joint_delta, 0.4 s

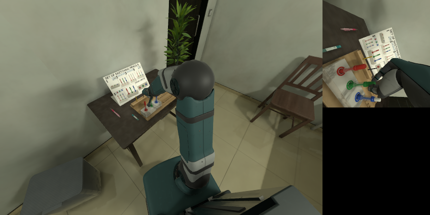R joints -4 17 119 -3 -36, 611 30 160, 27 -33 -90, 85 53 6, 1, tips 17 35 124, 18 57 126, 7 45 62. Torso joints 529. Base. Camera 14 148 728, 62 -21 -75, -32 -95 0

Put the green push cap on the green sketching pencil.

R501504502494499499t504522491i502478490m500500500 B500500500
